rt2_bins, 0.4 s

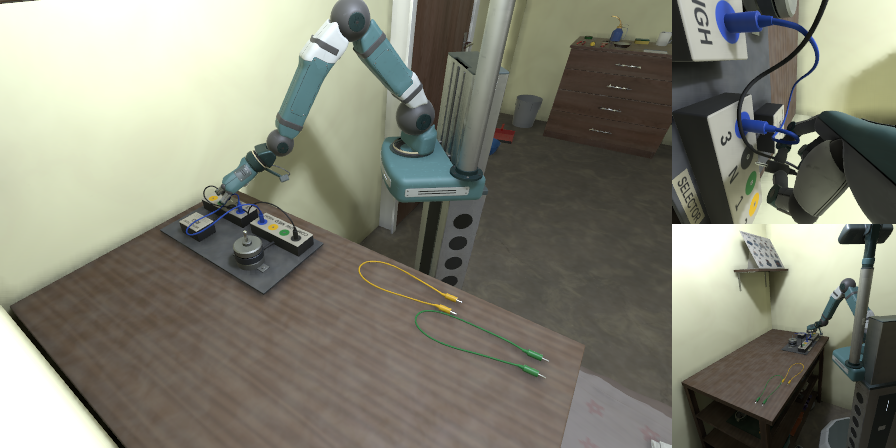R 641 148 86, 64 -35 -68, 51 86 5, 1, tips 16 33 108, 25 53 109, 6 45 63. Base. Camera 327 1087 667, -2 -80 -60, -100 3 -2

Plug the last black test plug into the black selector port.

0 128 128 128 128 128 128 255 128 128 128 128 128 128 128 128 128 128 128 128
